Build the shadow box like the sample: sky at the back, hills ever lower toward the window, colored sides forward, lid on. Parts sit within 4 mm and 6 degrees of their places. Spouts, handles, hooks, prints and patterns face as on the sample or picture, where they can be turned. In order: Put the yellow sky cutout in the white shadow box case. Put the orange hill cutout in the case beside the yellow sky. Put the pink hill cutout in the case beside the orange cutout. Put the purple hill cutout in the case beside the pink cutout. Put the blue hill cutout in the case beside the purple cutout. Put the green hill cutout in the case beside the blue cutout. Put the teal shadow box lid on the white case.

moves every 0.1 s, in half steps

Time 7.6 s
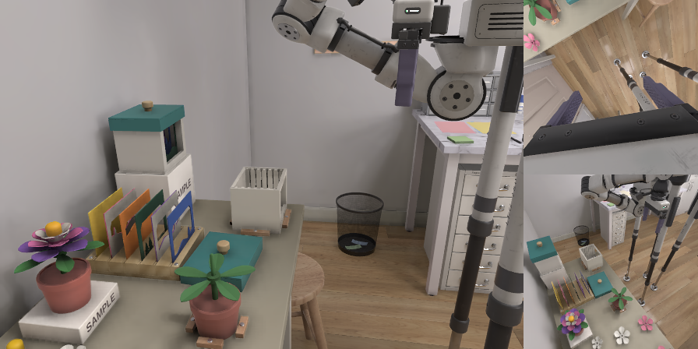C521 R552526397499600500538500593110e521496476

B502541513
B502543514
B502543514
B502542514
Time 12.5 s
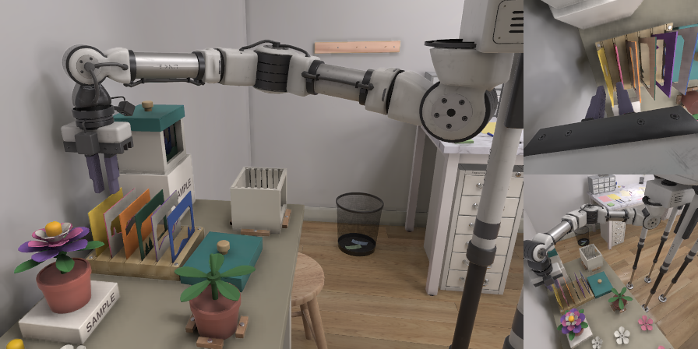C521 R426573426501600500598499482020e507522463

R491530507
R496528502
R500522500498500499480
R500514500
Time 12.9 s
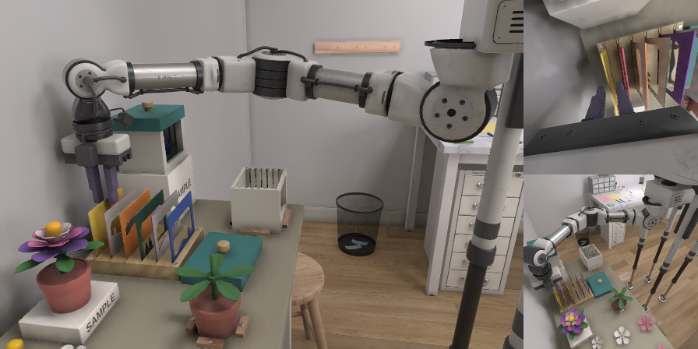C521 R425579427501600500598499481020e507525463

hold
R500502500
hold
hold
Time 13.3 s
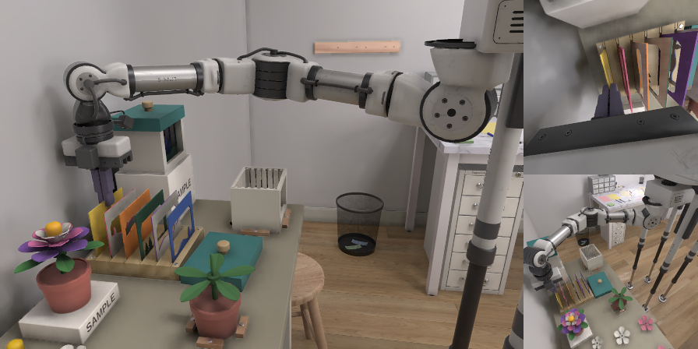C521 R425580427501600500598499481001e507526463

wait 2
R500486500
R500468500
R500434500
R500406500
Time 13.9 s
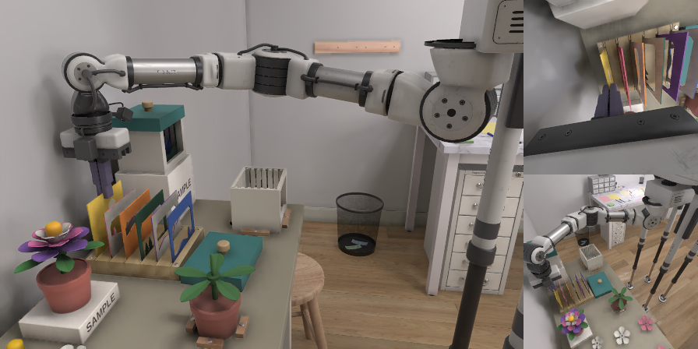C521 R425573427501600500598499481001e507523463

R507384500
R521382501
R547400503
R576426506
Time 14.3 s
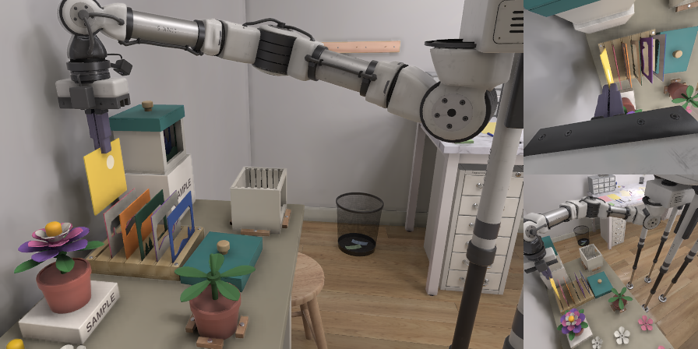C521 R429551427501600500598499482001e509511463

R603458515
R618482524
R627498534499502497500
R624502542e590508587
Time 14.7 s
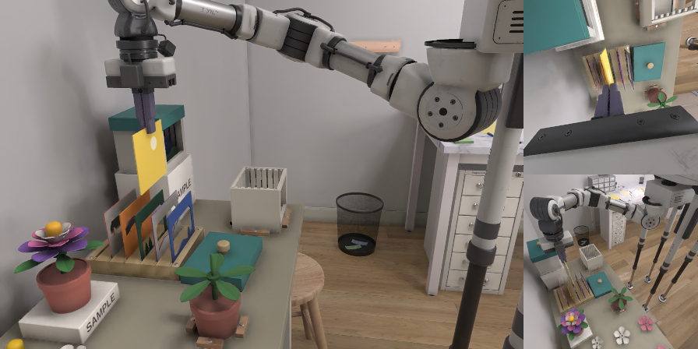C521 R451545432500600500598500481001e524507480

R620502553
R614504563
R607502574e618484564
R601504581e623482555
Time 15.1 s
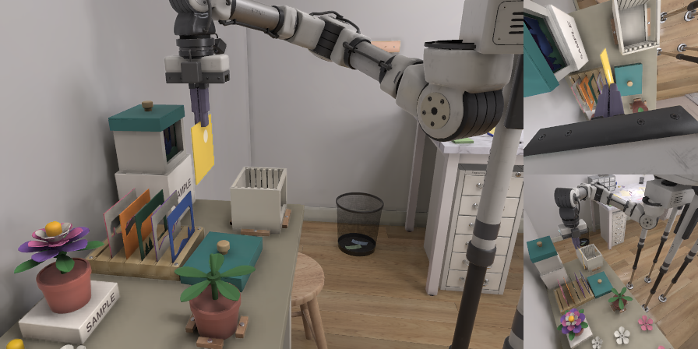C521 R474545444500600500598500481001e545508495

R589510581
R575522577
R551528559
R533524538
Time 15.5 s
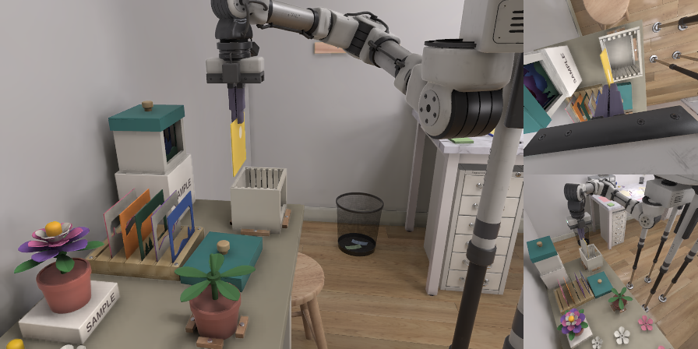C521 R489548459500600500598500481001e565510503

R515514518
hold
hold
hold
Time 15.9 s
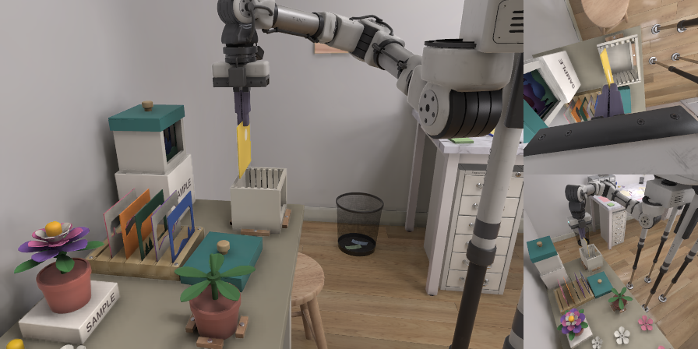C521 R491550461501600500598499481001e568511504

R498510503
R498522508
R498530508
R500530504
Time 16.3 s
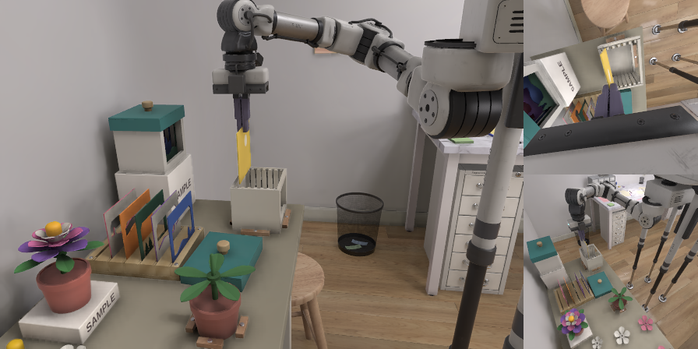C521 R491554463501600500598499481001e568513504

R500532500
R501538498
R500556500
R500574500
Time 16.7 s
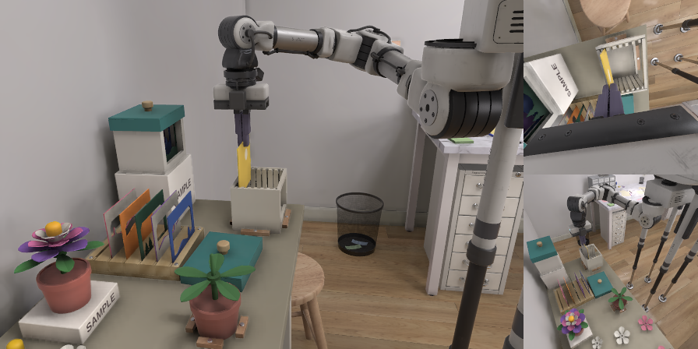C521 R490564462501600500598499481001e568517505

R500582500
R500578500
R502558501
R501538498500500500510
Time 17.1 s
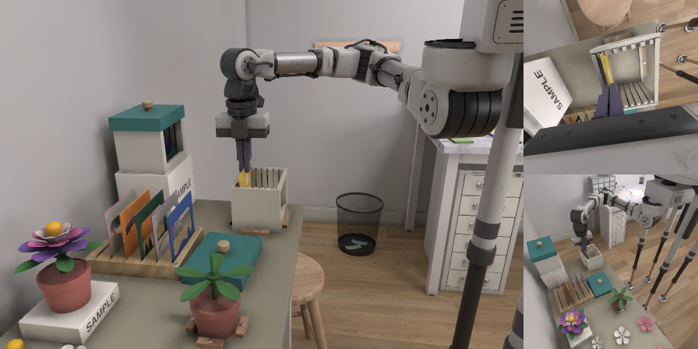C521 R491578463501600500598499481001e569525506

R501518498500500500507
R500508500
hold
hold
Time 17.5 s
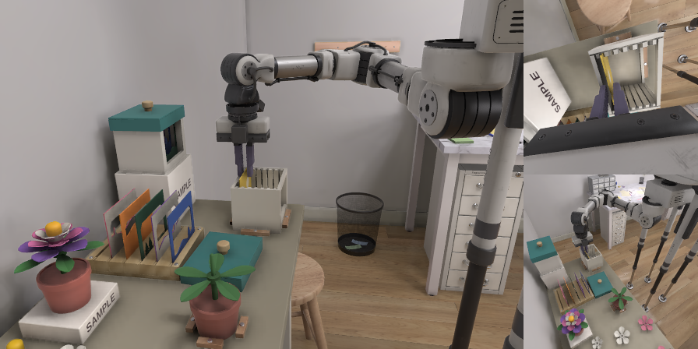C521 R491580463501600500598499481006e569526507

hold
hold
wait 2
R500486500
R498472499
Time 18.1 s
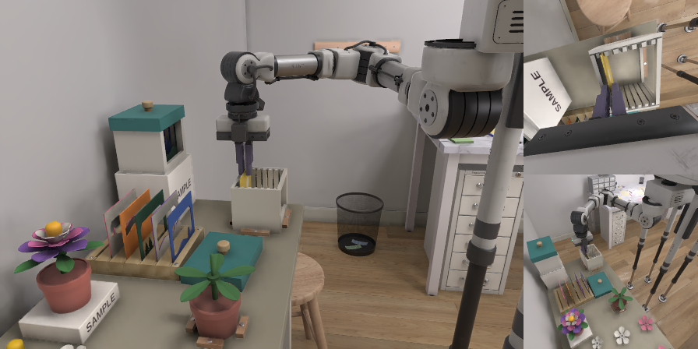C521 R491578463501600500598499481006e569525506

R492466490
R482472480500500500514
R464484460
R444494441
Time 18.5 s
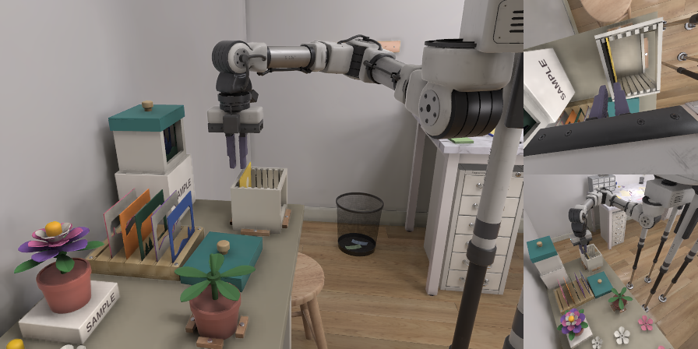C521 R487573459501600500598499481012e563522505

R426500425
R413500420
R404500419
R399500423
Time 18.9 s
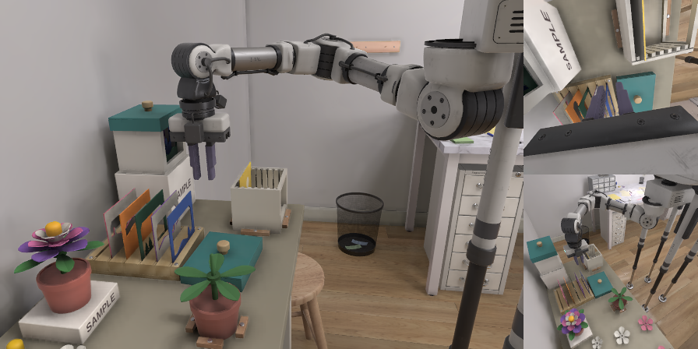C521 R468573441502600500598498481020e542521496

R396500428
R395500435
R398498444
R408498455
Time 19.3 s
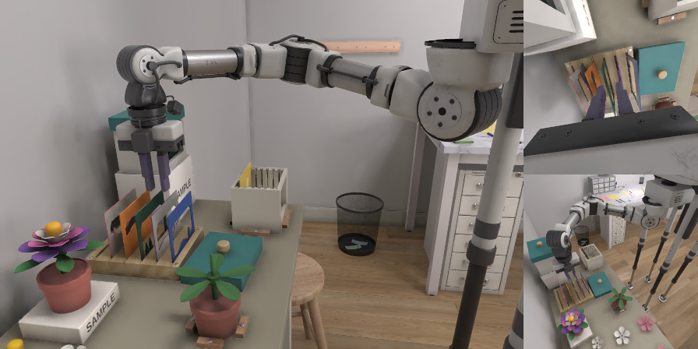C521 R447573428502600500598498481020e522520482

R432500469
R456500481
R479500492501500503500
hold
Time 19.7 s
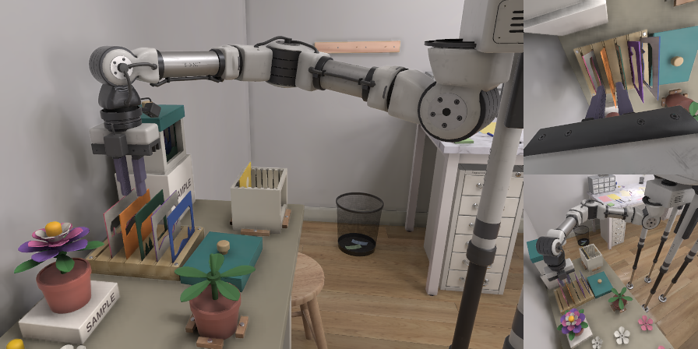C521 R439573424501600500598499481020e514521473

hold
hold
hold
hold
R499514502
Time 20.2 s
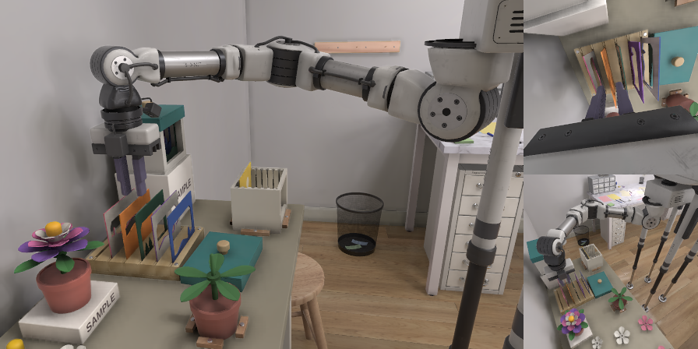C521 R439573424501600500598499481020e514521473

R498526503
R498532503
R499528502499500502480
R501518498
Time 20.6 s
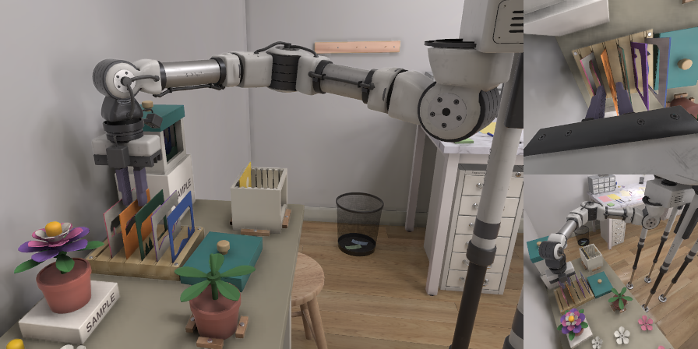C521 R439579425501600500598499481020e514523474

R501510498
hold
hold
hold
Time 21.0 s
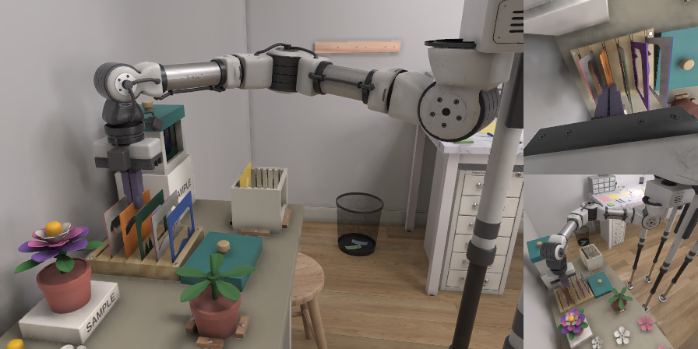C521 R439580425500600500598500481001e514524474

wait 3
R500486500
R500466500
R500436500
R501410503
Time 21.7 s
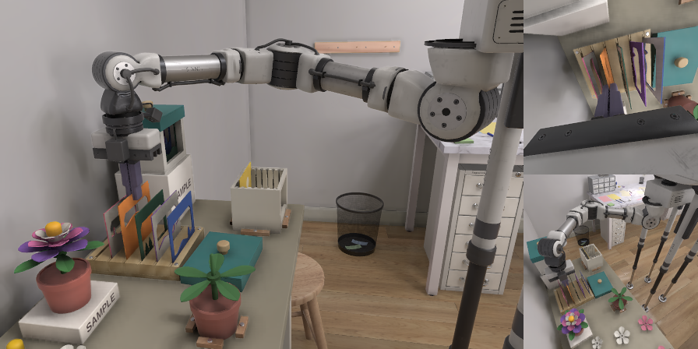C521 R439575425500600500598500481001e515521474

R512388512
R525382524
R548396545
R568420562501500498500
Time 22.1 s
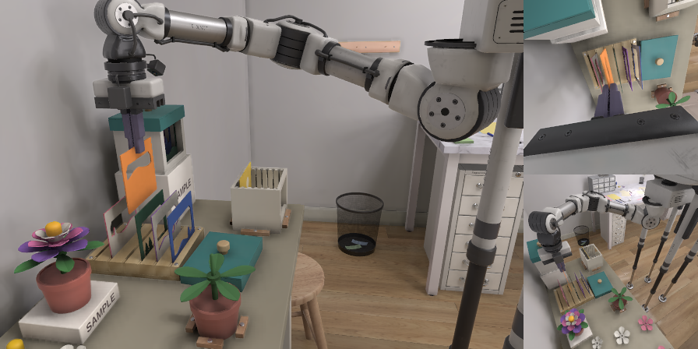C521 R444551429500600500598500481001e520510476

R584452574
R593478579e587500573
R599496580499500497500
R603502578
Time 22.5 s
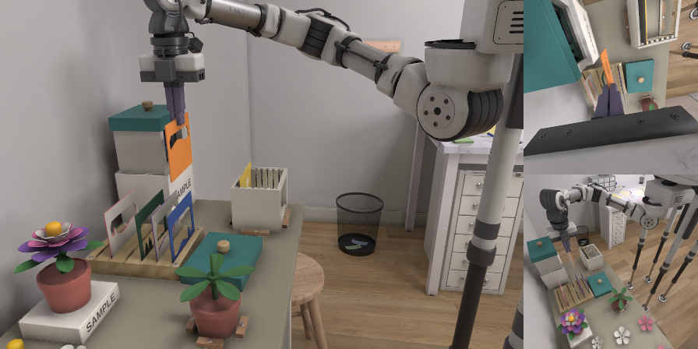C521 R460544443500600500598500481001e537508490

R607502571e611498559
R608504565e623482548
R604512555e617486538
R594522542
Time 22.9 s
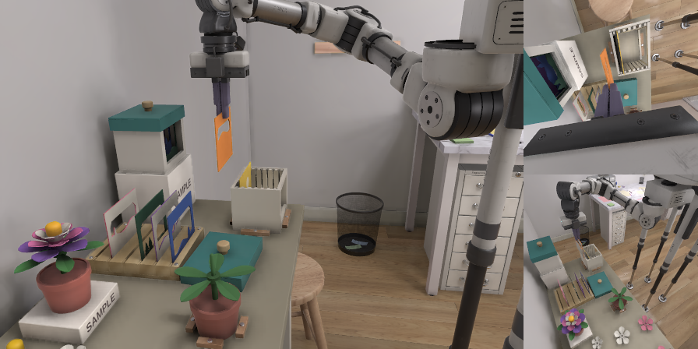C521 R483545458500600500598500481001e560506500

R571526526
R545524515
R522516506
hold
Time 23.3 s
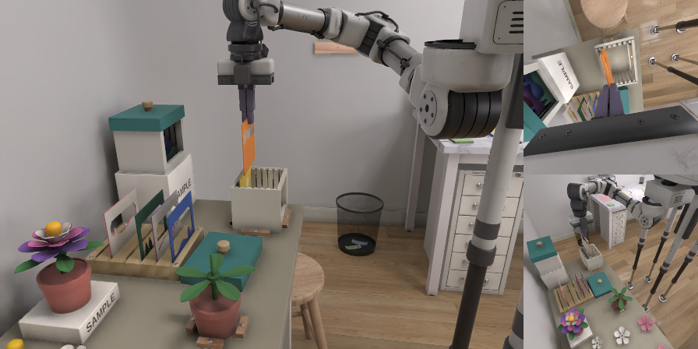C521 R494549462501600500598499481001e571509504

hold
hold
R500510500
R502522501498500499500
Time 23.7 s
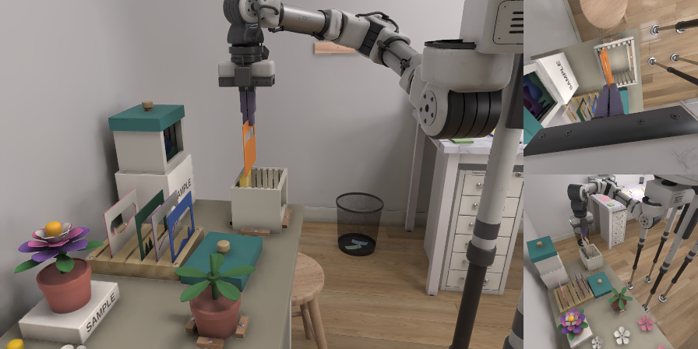C521 R494550462501600500598499481001e571509504

R502532504
R501534503
R500534500
R501538498
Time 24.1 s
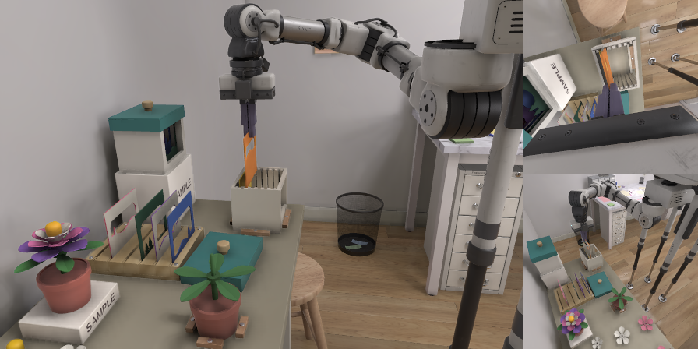C521 R494558462501600499598499481001e572513505

R503556499
R502574501
R500584500
R500580500
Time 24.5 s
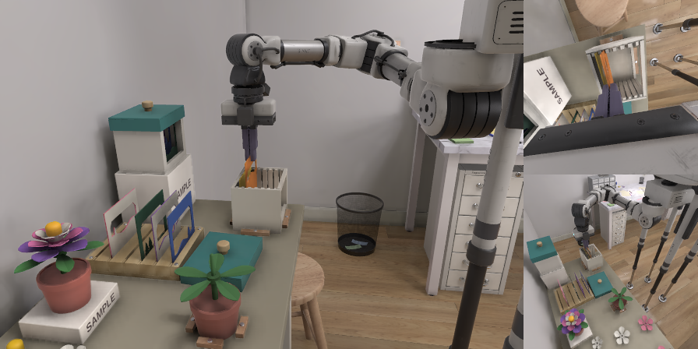C521 R494572462501600499598499481001e572520506

R500560500
R500538500500500500510
R502518501500500500507
R502508501
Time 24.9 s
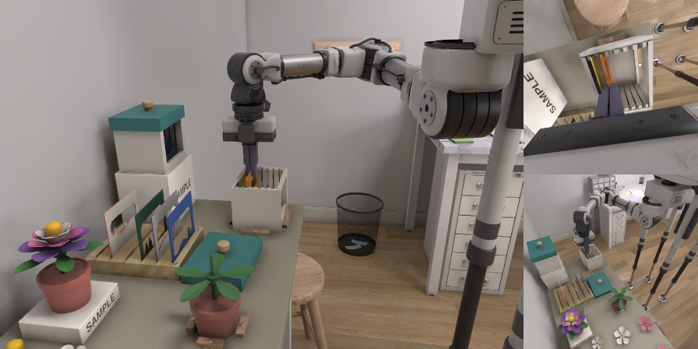C521 R494579462501600499598499481001e572524507

hold
hold
hold
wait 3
R500486500
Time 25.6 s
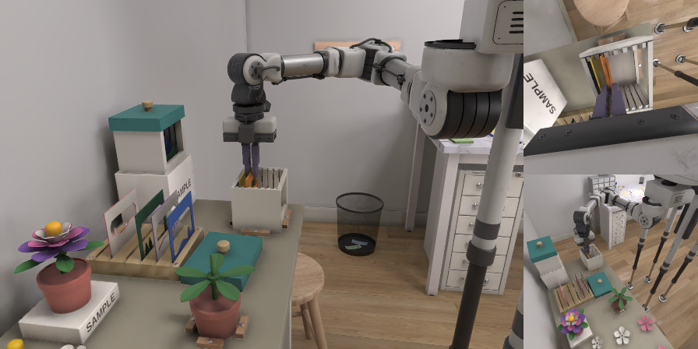C521 R494580462501600499598499481006e572524507

R499474497
R493468491
R485470479500500500514
R469482458
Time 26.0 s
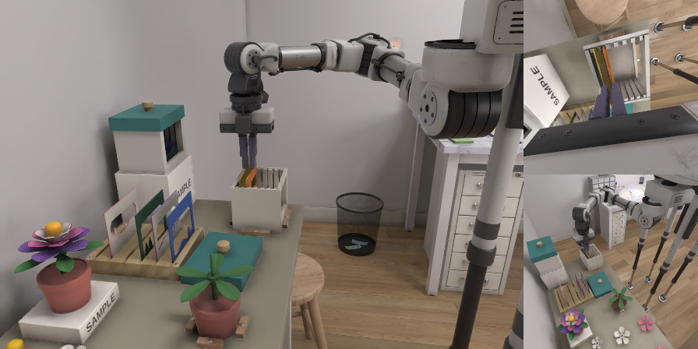C521 R493574460501600499598499481006e570521506

R452492441
R433500425
R418500419
R408500420
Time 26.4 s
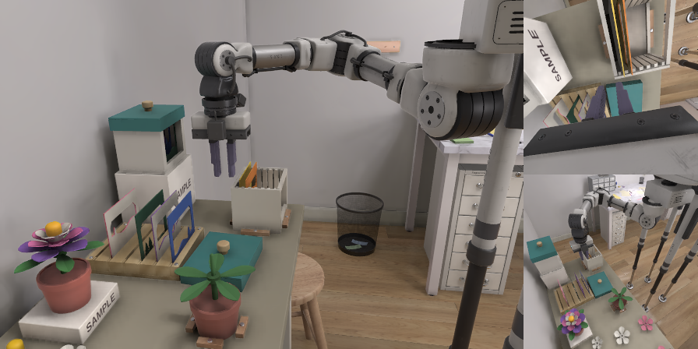C521 R478573444502600499598498481020e552519501

R401500427
R396500436
R388500445501500503500
R382500455
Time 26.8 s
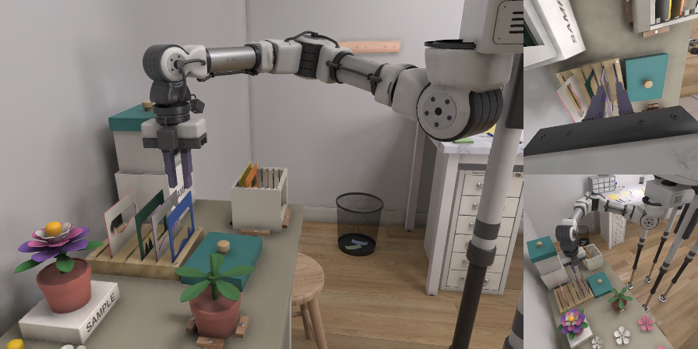C521 R457573431502600499598498481020e530519488

R382500464
R389500476
R402498485501500503500
R429500495
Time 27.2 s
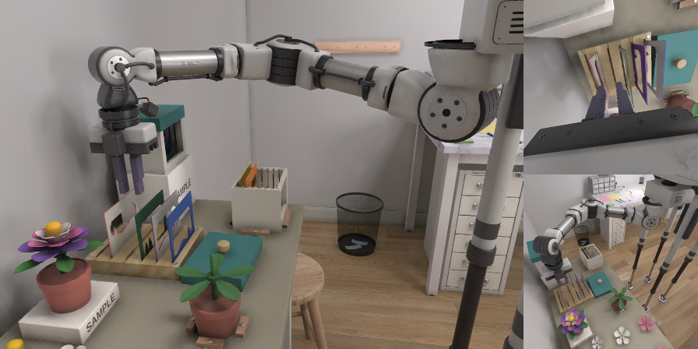C521 R436573426502600499598498481020e514520473

R454500498
R477500503
hold
hold
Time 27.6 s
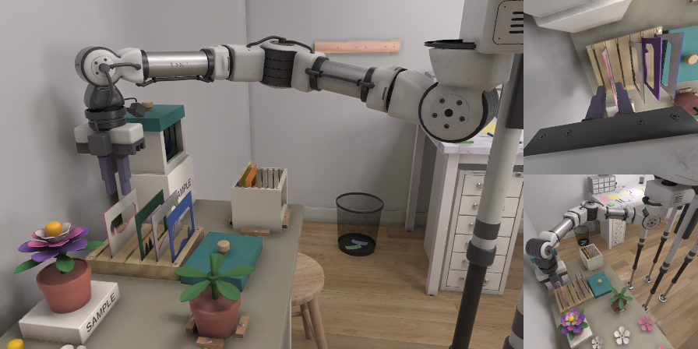C521 R432573426501600499598499481020e511520468

hold
hold
R500512500
R501526498
R501532498
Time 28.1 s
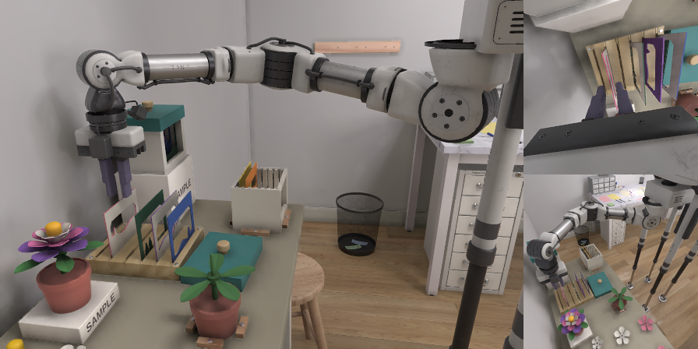C521 R432575426501600499598499481020e511521469

R501528498500500500480
R500518500
hold
R500502500
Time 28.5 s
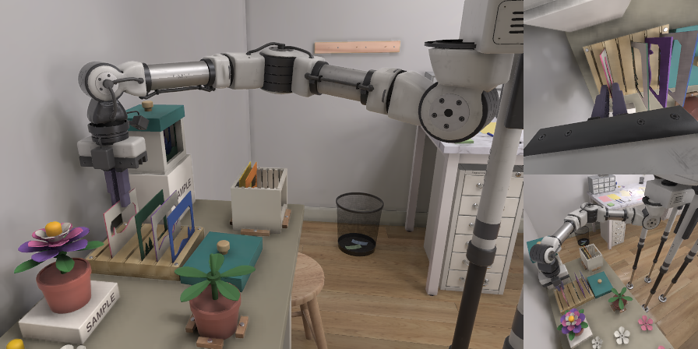C521 R432580426501600499598499481002e511523469

hold
hold
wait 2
R500486500
R500468500
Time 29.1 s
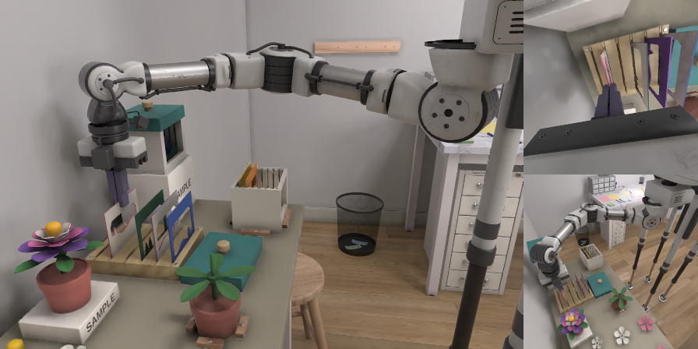C521 R432579426501600499598499481001e511523469

R502434501500504500500
R505408503500512500500
R517388510501534498500
R533386519501558498500
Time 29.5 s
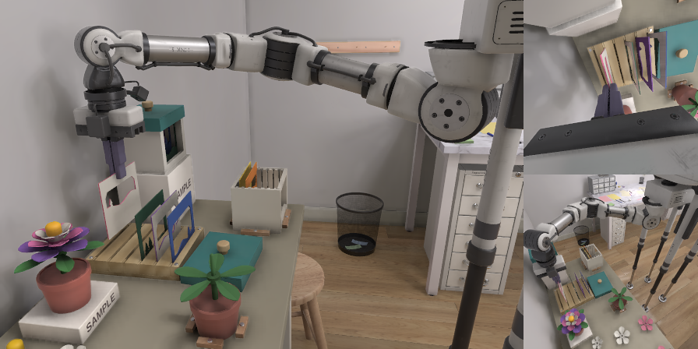C521 R433562427501600500596499471001e512514469

R553404529500584500500
R569430537500602500500
R581462544499612497500
R588484548499614497500
